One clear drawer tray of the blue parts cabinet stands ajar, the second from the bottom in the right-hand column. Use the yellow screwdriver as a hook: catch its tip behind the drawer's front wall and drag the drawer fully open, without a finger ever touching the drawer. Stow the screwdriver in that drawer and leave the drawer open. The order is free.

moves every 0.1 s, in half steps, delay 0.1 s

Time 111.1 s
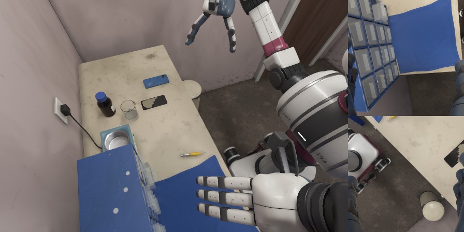C556 R527593384488593466407501536126t500425645i523574647m500574647r477574647e577587450 L528592265470591528595529509126t500576645i523426647m500426647r477426647e623555239

hold
Ri500503499r500503499
Ri500511495r500511495
Ri500517491r500517491
Ri500521487r500521487
Ri500517489r500517489
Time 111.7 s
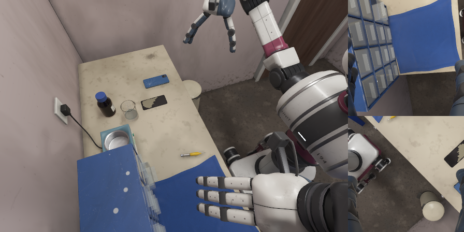C556 R527593384488593466407501536126t500425645i523586641m500574647r477586641e577587450 L528592265469591528595529509126t500576645i523426647m500426647r477426647e623555239

Ri500511492r500511492
Ri500507494r500507494
hold
Rt500501500m500499500
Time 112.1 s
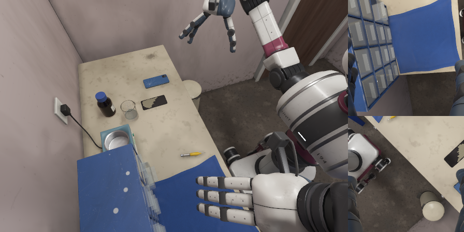C556 R528593384488593466407501536126t500424645i523600631m500574647r477600631e577587450 L528592265469591528595529509126t500576645i523426647m500426647r477426647e623555239

R499506494498502500500t500509500m500491500
R496518485496508501500t500512500m500488500e489522508
R494534473492516503500t500511500m500489500e484534514
R489552462485522504500t500509499m500490499e481546518
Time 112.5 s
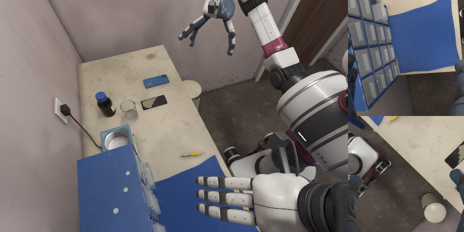C556 R527595382486593465408501540112t500433646i523602629m500563647r477602629e576588450 L528592265469591528595529509126t500576645i523426647m500426647r477426647e623555239

R487562452483526504500t500507499m500489499e483548518
R485566447483528504500t500506500m500489500e482544512
R486568445486530502500t500507500m500488500e483536508
R486568443488530502500t500507500m500487495
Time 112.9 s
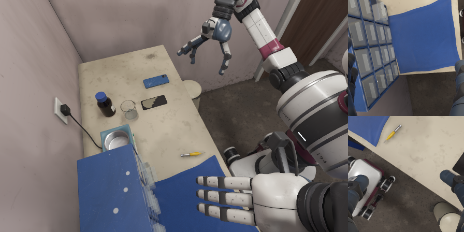C556 R524608371476588459418504557092t500441645i523602629m500551647r477602629e573597453 L528593265470591528595529509126t500576645i523426647m500426647r477426647e623555239

R488566444490530503500t500508500m500488491
R488568444492530501500t500509500m500487485
R486568443492530499500t500509498m500489488e476494482
R484568443494528499500t500509495m500491493e469488475
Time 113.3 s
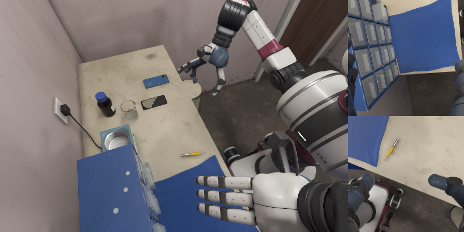C556 R521622359467585460432507573066t500450645i523602629m500533635r477602629e570599453 L528592265469591528595529509126t500576645i523426647m500426647r477426647e623555239

R484568443496528497500t500510492m500497498
R486568443499530496500t500510489m500497500
R486568443499530496500t500512488e455468445
R484568443501530494500t500510491e449470436
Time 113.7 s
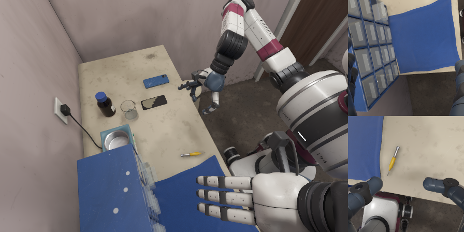C556 R518636348461586467449510586047t500463636i523602629m500527631r477602629e563593445 L528592265469591528595529509126t500576645i523426647m500426647r477426647e623555240

R484568443501530490500t500505499i500500501m500496498r500500501
R484566443503530490500t500504502i500498502m500487494r500498502
R484566443504528488500t500498500i500500501m500501500r500500501e440490413
R484564443504528486500t500500498e431518415
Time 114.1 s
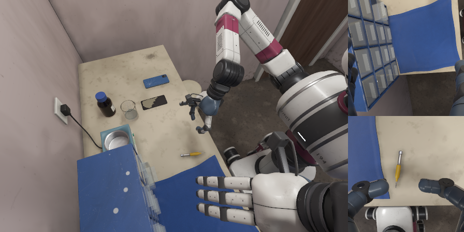C556 R514650336461589477470511595032t500470631i523602630m500520628r477602630e552586429 L528592265469591528595529509126t500576645i523426647m500426647r477426647e623555240

R482564455507522483500t500501498i500501499r500501499e438530426
R480560471509514481500
R479556481511508479500
R478558487511504479500
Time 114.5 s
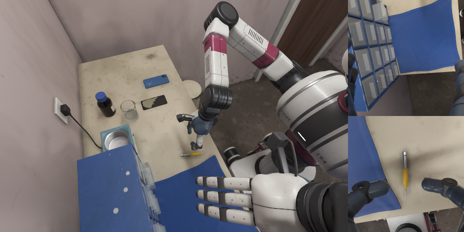C556 R511664328470595487485508598038t500471630i523602629m500526630r477602629e540590413 L528592265469591528595529509126t500576645i523426647m500426647r477426647e623554240

R476558486511502477500
R476558486513502478500
R479550489511502481500
R485540492508502485500e476542470
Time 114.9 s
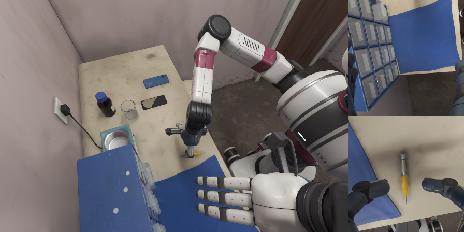C556 R506676325486599497488501599038t500471629i523602629m500527631r477602629e533596403 L528593265469591528595529509126t500576645i523426647m500426647r477426647e623554239

R490524497505502491500e482540487
Re490524497
hold
hold
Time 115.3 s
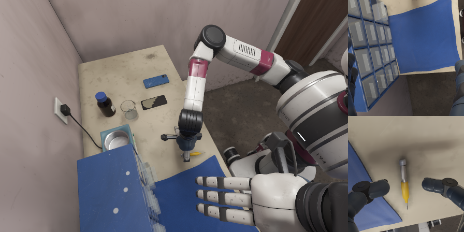C556 R504680324492600500489499599038t500471629i523602629m500527631r477602629e529603399 L527593265470591528595529509126t500576645i523426647m500426647r477426647e623555239

hold
R500512500t500507499m500495500
R502526500502500500500
R504542501504498501500t500506500m500495500e489530492
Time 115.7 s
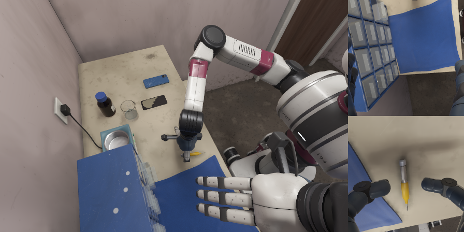C556 R505682325492600500489499599033t500474629i523602629m500525631r477602629e529603399 L528593265470591528595529509126t500576645i523426647m500426647r477426647e623555239

R504554501t500501500m500498499e486544496
R502554500t500505497i500496504m500489495r500496504e488542498
R500542502t500498500i500501500m500498500r500501500e492530499
R500530500t500504498i500497503m500490497r500497503e495520495
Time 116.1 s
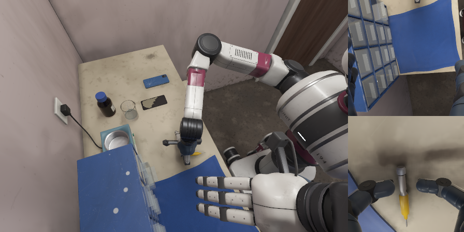C556 R505692325492600502488497599021t500479628i523601630m500517628r477601630e527611398 L528593265470591528595529509126t500576645i523426647m500426647r477426647e623555239

R500522500t500499501i500501499m500504502r500501499e496516497
R502514500t500500501m500504502
hold
Ri500502498r500502498
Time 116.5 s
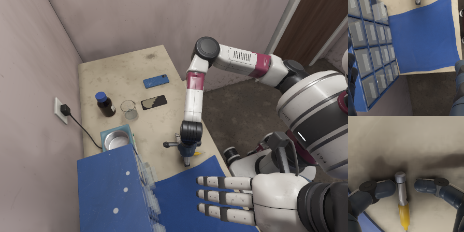C556 R505696325492600502488497599022t500479628i523601631m500518630r477601631e526614398 L528592265469591528595529509126t500576645i523426647m500426647r477426647e623555239

Rt500504501m500496500
Rt500505501
Rm500495500
Rt500504500m500495500
Rm500495500
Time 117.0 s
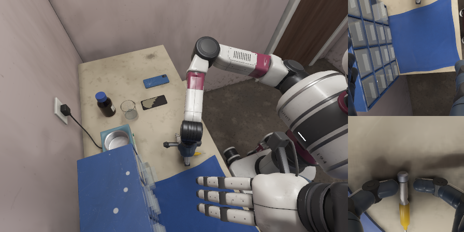C556 R505696325492600501488497599016t500483629i523600631m500516630r477600631e526614398 L528592265469591528595529509126t500576645i523426647m500426647r477426647e623555239

Rt500503500m500495500
Rt500503500m500495500
Rt500499500m500499500
Rt500505497i500501499m500490494r500501499
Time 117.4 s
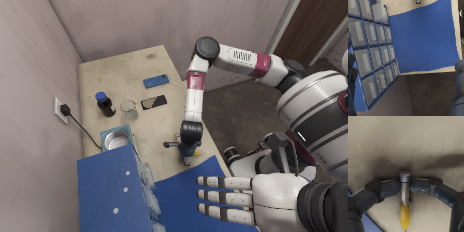C556 R505696325492600502488497599008t500485629i523600631m500511631r477600631e526614398 L528592265469591528595529509126t500576645i523426647m500426647r477426647e623555239

Rt500511493i500498502m500481487r500498502
Rt500516490i500495504m500476481r500495504
Rt500513492i500493505m500481487r500493506
Rt500515491i500494505m500478485r500493506
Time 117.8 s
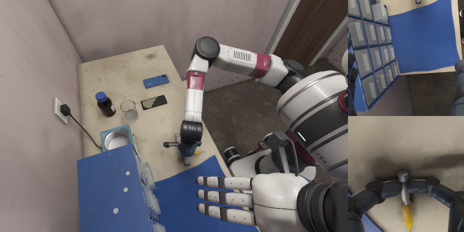C556 R505696325492600502488497599004t500486627i523598633m500508629r477599632e526614398 L528592265469591528595529509126t500576645i523426647m500426647r477426647e623555239

Ri500493505
Rt500516490i500493504m500476483r500492506
hold
R498496498i500495503m500476481
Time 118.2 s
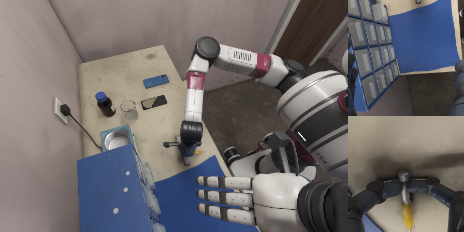C556 R505695325492600503488496599004t500487628i523591638m500508630r477596635e526614398 L528592265469591528595529509126t500576645i523426647m500426647r477426647e623555239

R498482498i500493504r500494504
R498464498498500502500
R498444498495498505500i500494503m500475481
R497430495490494515500i500494503
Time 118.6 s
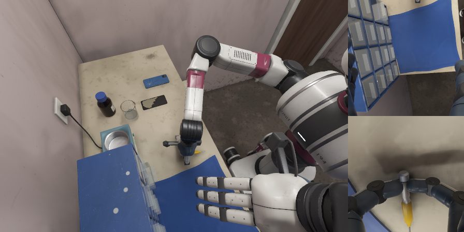C556 R505692325491600502488497599003t500487628i523585642m500508630r477587641e527612398 L527593265470591528595529509126t500576645i523426647m500426647r477426647e623555239

R489424490482488528500
R484426486476486539500
R482432485475484545500
R482438485473482547500
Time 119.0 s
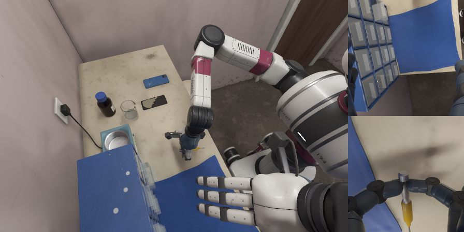C556 R503677322473596490481505598003t500487628i523579645m500508630r477585643e530605406 L528592265470591528595529509126t500576645i523426647m500426647r477426647e623555239

R482442483473482549500
R482442483473484551500
R482444483473484551500e517500537
R480444483473484549500e516500531
